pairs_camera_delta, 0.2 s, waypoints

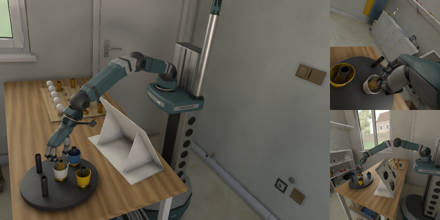R -416 189 978, -14 89 44, -54 31 -79, 15, tips 15 33 124, 21 62 125, 4 63 125. Base. Camera 796, 14 -88 -44

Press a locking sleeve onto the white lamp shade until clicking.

position x=-1 y=+5 z=+2 rotation rx=+0.0 ry=+0.0 rz=+0.1 grip=-10 thumb thumb_x=+1 thumb_y=+9 thumb_z=-2 index index_x=+0 index_y=-6 index_z=-2 middle middle_x=+0 middle_y=-3 middle_z=-1 | base forward=+0 left=+0 turn_left=+0.0
